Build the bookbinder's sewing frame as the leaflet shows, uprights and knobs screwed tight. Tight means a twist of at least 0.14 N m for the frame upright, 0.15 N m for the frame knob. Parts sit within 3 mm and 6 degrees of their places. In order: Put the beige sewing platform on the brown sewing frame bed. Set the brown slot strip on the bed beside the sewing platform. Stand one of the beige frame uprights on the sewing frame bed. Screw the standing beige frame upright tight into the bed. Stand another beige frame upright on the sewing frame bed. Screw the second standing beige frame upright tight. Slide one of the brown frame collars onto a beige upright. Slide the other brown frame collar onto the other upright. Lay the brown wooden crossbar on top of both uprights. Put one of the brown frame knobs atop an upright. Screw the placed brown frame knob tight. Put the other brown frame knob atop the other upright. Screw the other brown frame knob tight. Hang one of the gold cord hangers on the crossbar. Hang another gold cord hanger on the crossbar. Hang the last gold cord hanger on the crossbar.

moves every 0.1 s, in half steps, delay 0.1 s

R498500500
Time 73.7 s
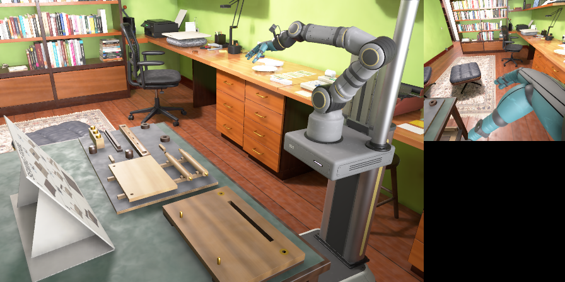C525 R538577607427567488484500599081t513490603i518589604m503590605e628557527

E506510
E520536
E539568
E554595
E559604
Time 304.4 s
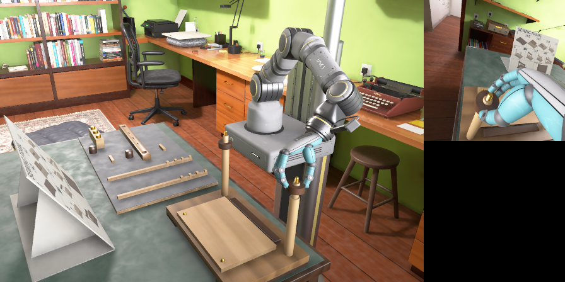C525 R543606412497591458400498503031t512517604i520561605m505560605e559547510

hold
R497508501
hold
hold
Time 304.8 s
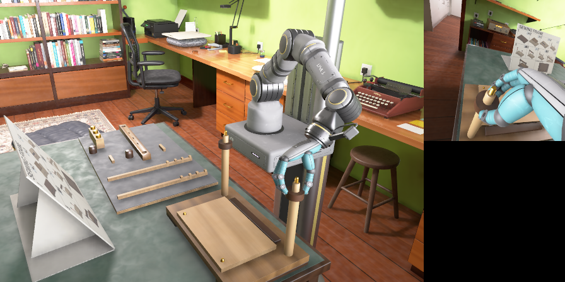C525 R543609412497590457400498503031t512517604i520561605m505560605e559548509

R497500501t501512498i499493499m500495499
R497498501t500504500i500498500m500498500
Rt500499500i500501500m500501500
R497494501t500499500i500501500m500502500
R497476501t500499500i500502500m500502500
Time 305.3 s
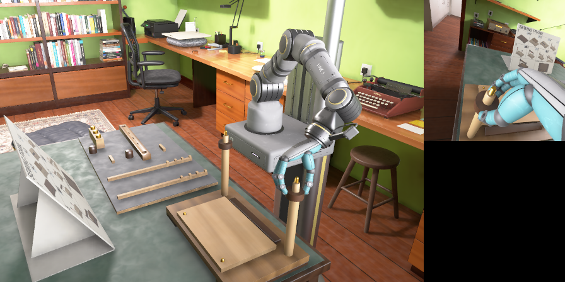C525 R543609412497591458400499503034t512515604i520562605m505561605e559548509

R497452501t500498500i500502500m500503500
R497428501t500495500i500505500m500506500
R497412503t501492500i500508500m500509500
R497414501
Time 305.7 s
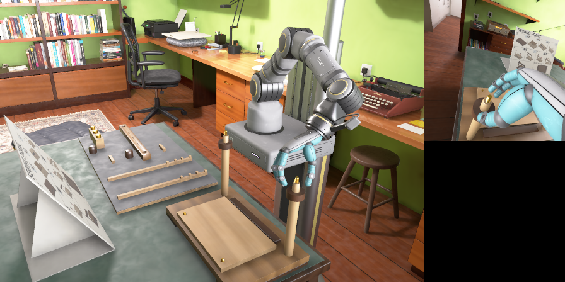C525 R543600412497590458400499503044t512511605i520567605m505567605e559546510

R497424503
R499448502
hold
hold
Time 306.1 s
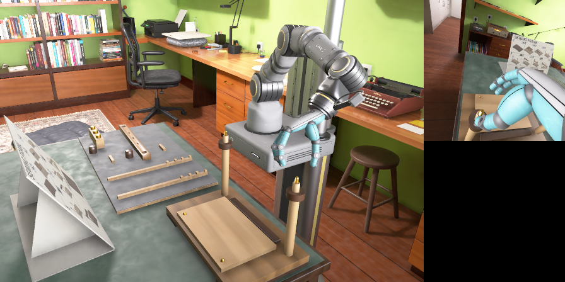C525 R543591412498590458400499503052t513507605i520571605m505571605e558545511

hold
hold
B500501500
B500508500
R497500501 B500522500
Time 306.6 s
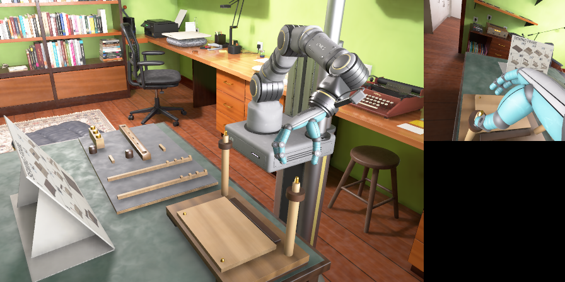C525 R544590412498590457400499503052t513507605i520571605m505571605e559545510

B500538500
B500551500
B500559500
B500560500
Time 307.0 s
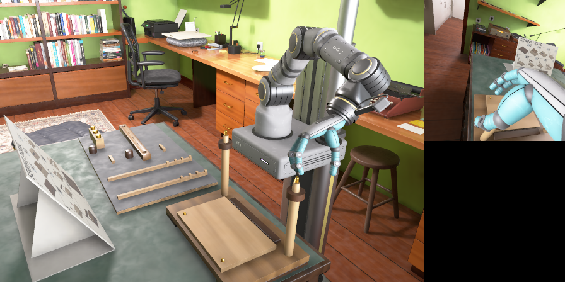C525 R551590398497590457400499503052t513507605i520571605m505571605e565545500

B500556499
B500546499
B500532500
B500516500
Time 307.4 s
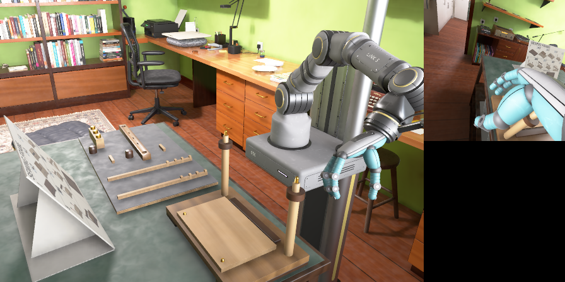C525 R562591378497591458400498503052t513507605i520571605m505571605e577545478

hold
hold
hold
hold
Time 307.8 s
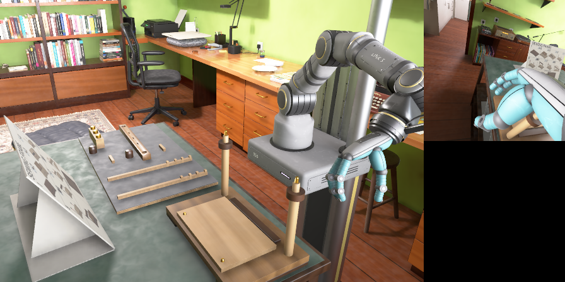C525 R562590378497590457400499503052t513507605i520571605m505571605e577545477

hold
hold
R480498526t500503500i500498500m500498500
R459498554503498499500t500504500
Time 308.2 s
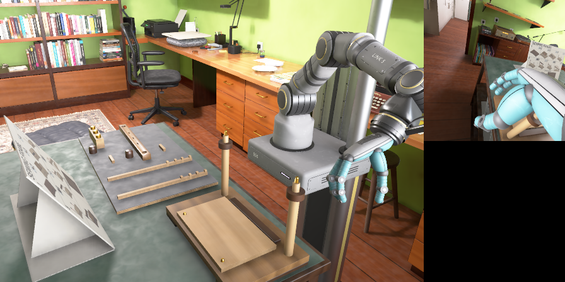C525 R562590378497591458400499503052t513507605i520571605m505571605e577545477

R429498591504496500500t500509500i500496500m500496500
R408498619507494499500t500502500i500499500m500499500
R397500636509494500500t500499500m500499500
R391502644512492499500
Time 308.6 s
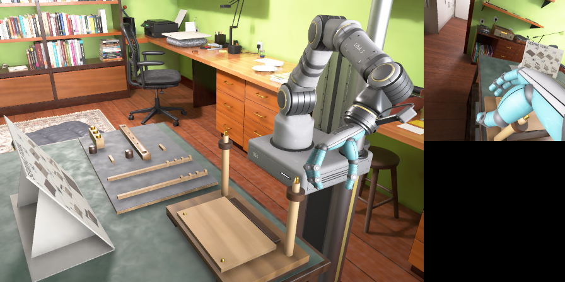C525 R552590390498591459400499501044t513512605i520568605m505569605e574536487

R390504646513492499500
R389506648515492500500
R390506646515492500500
R388506645515490500500
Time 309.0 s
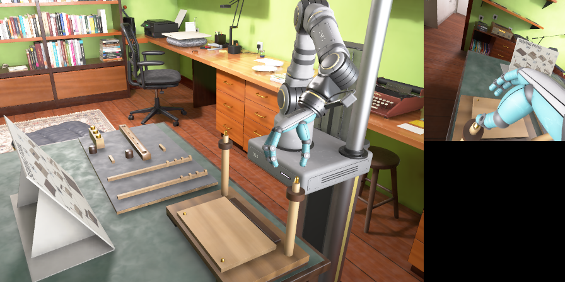C525 R534591416500594466400499496046t513510605i520569605m505569605e566527511

R378508634515490500500
R366508621517488501500
R358510610517488501500
R355510607517488501500
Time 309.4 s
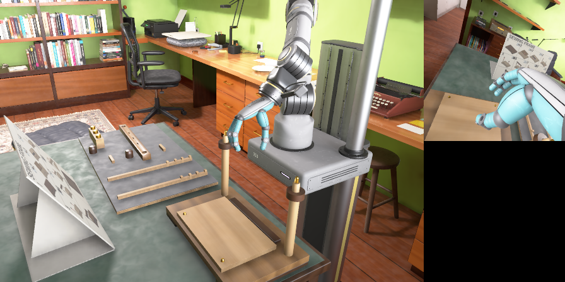C525 R515592435502596473401499489046t513510605i520569605m505569605e564526525

R357510612516488503500e488504536
R362510621516490503500e487504534
R371510629515490505500e487506536
R380512635515490505500
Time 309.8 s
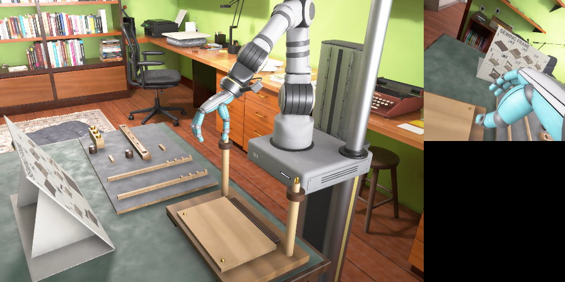C525 R494594453503598482401500483046t513510605i520569605m505569605e562527530

R389514644515488505500
R399514650516488503500
R411516658516488503500e491512551
R422518662517488505500e491518561
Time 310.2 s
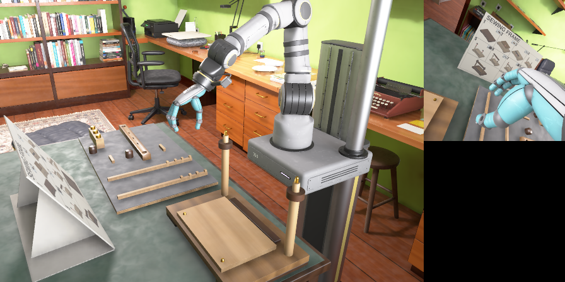C525 R478596476502599490403500477046t513510605i520569605m505569605e561528536

R435522668517488505500
R443524669517488505500
R437526664517488505500
R423528656517488505500e466534564
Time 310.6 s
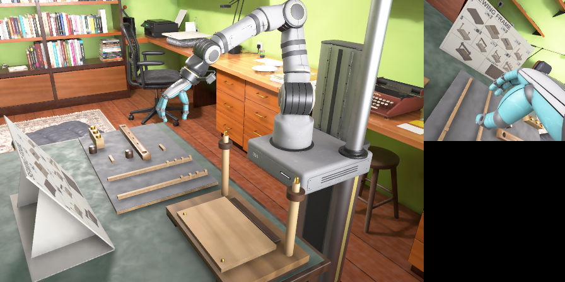C525 R468599502500600498404499471046t513510605i520569605m505568605e560532548

R407530647517486505500
R398534643517488505500
R394540642517488505500
R394544642517490505500
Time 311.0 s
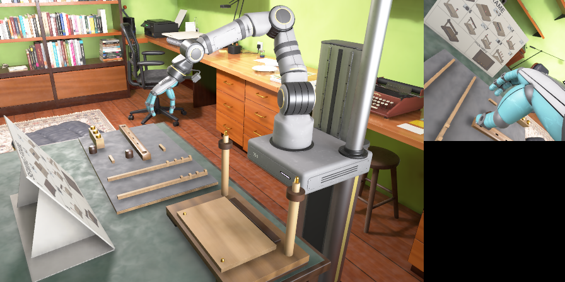C525 R453604525497600506407499464046t513510605i520569605m505568605e551539558

R395548640515490505500
R395552640515490506500
R397558636513490506500
R399568635513490506500
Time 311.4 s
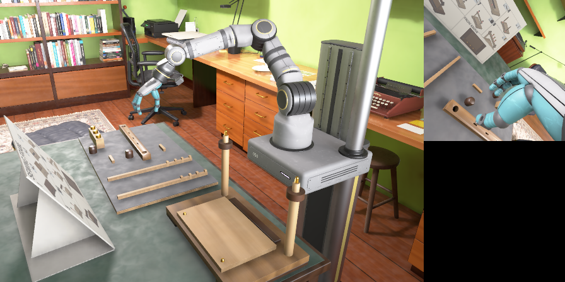C525 R438611547494599513409500459046t513510605i520569605m505568605e539552566

R402578630512492507500
R407592623512492507500
R420612607510494507500
R434626587509494504500
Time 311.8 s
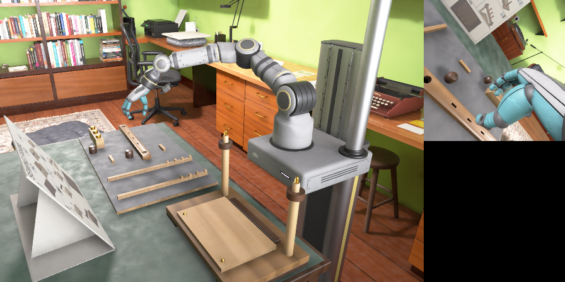C525 R423624567491598518411500454046t513510605i520569605m505568605e527570569

R457624558507496503500e452588485
R476606531
R490570513
R494538504
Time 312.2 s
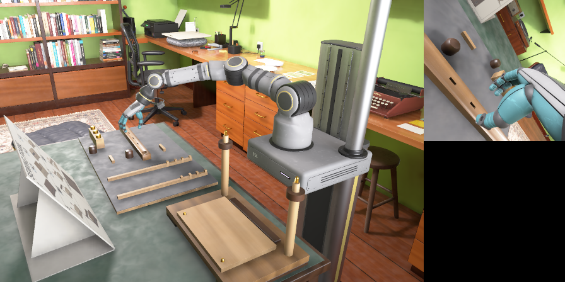C525 R418642574490597521412501452046t513510605i520569605m505568605e521582567

hold
R498504499
hold
hold
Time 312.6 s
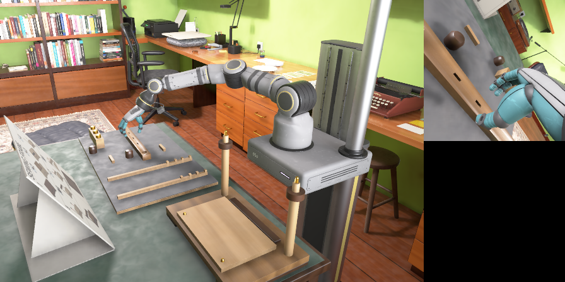C525 R418644574489597521412500452046t513510605i520569605m505568605e520583567

hold
hold
R502498496
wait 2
R502500496
hold
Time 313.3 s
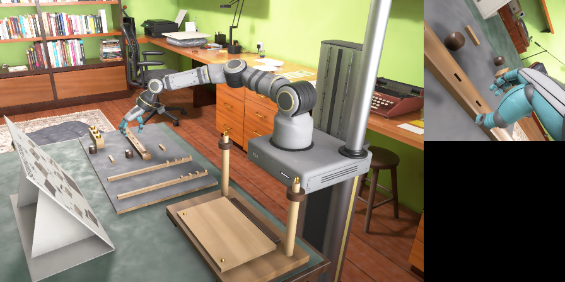C525 R418644574489597521412500452046t513510605i520569605m505568605e521583568

hold
hold
R500516500501500503500
R500532500t500503500i500497500m500497500
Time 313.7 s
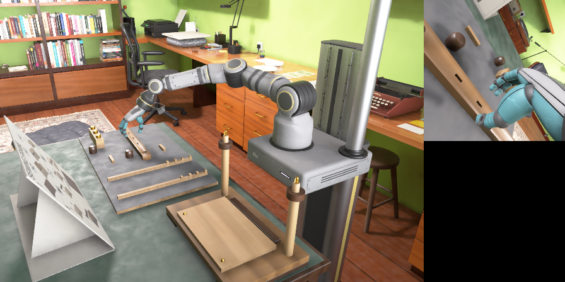C525 R418644574489597521412500452046t513510605i520569605m505568605e521583568

R501546503t500508500i500492500m500492500
R502546501t500512500i500488500m500488500
R500534500t500511500i500489500m500489500
Rt500507499i500496499m500497499
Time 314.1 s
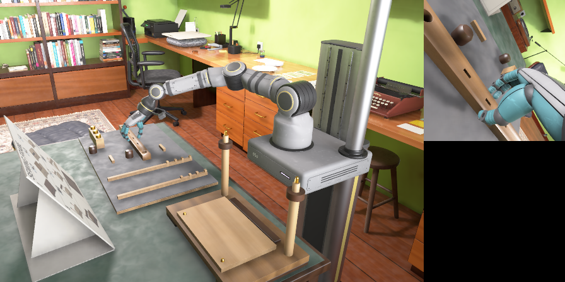C525 R418651574488597521412499452029t513518605i520560606m505560606e520586568

Rt502518495i499492498m500492497
Rt503530489i498487496m500487494
Rt504531488i498485496m500486494
Rt504532487i498482495m499483494
hold
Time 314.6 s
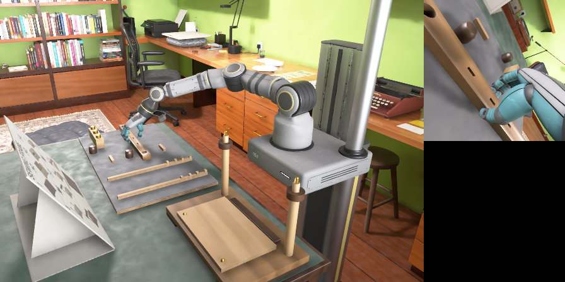C525 R418652574488597521412499453026t513521604i520559605m505559605e520587568

hold
R500478500
R500452500
R501420498t504530488i498484495m500484494
R505398493
R516380479t503528489i498485495m500485494e526418500
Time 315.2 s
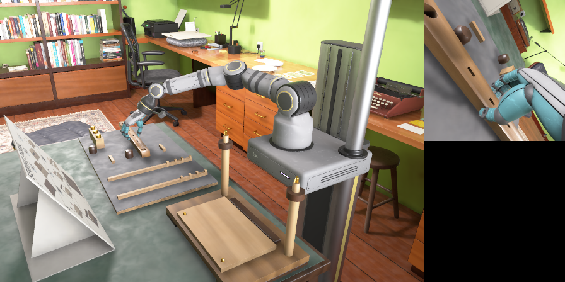C525 R418647574488597521412500452026t513520605i520559605m505559605e521584568

R533368460m499486494
R554368432t502527490
R573376412i498486496
R588392394t502528489
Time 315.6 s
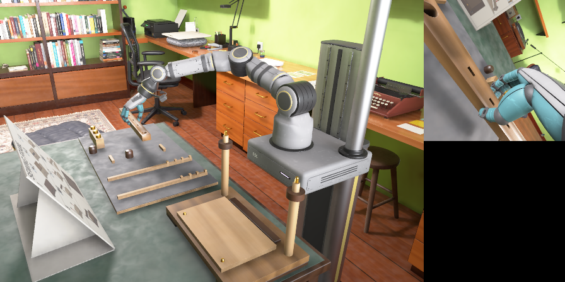C525 R423625568487597522412499452026t513520605i520559605m505558605e529565568

R596406385
R602418377t502529489i498485496
R604426373
R605434369498498499500
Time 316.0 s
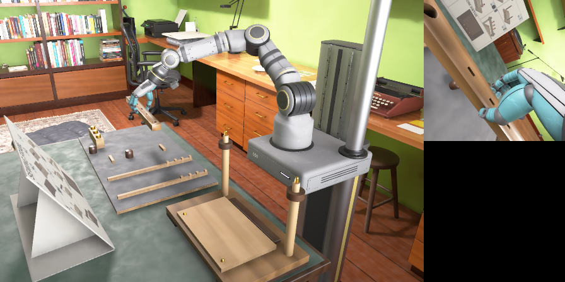C525 R437610551487597522412499453026t513520604i519559605m505558605e543546563

R608440368
R609446366
R609450366
R609456365e586458439
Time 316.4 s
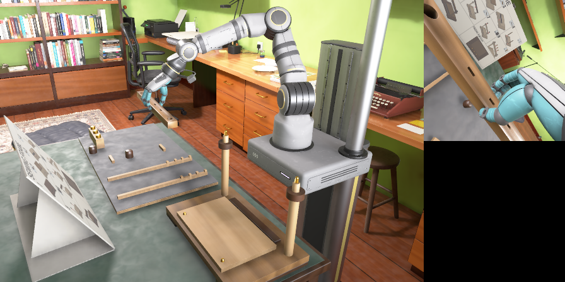C525 R453600531486597521412498452026t513520604i519559605m505558605e557534551

R609460365501498498500e580474461
R611462365e572490481
R609462365501498498500e559496491
R599462358e539496486
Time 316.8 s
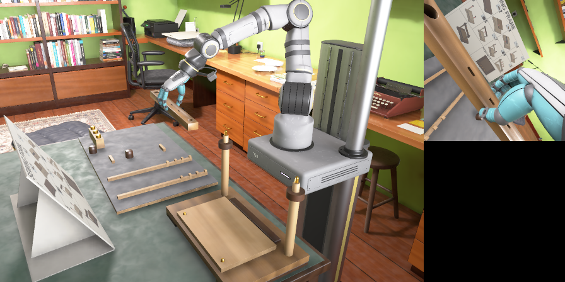C525 R470595510487597522413499451026t513520604i519559605m505558605e569531546

R589464351e517492477
R581466345
R578470342
R583472344498498499500
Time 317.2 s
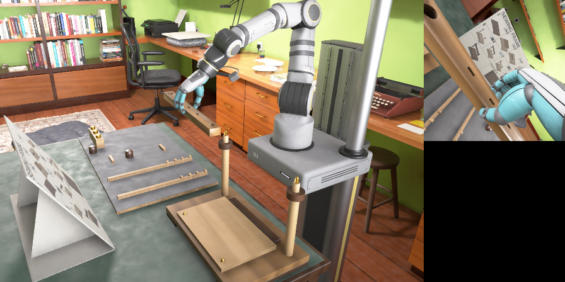C525 R484589488487597522413499451026t513520604i519559605m505558605e570529541

R593478348
R605482356
R614486364
R625490374
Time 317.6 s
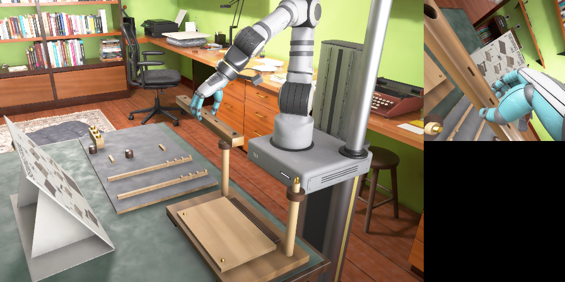C525 R498586464487597522413499451026t513520604i519559605m505558605e569527533

R629496384
R628510403
R615524422
R582540448
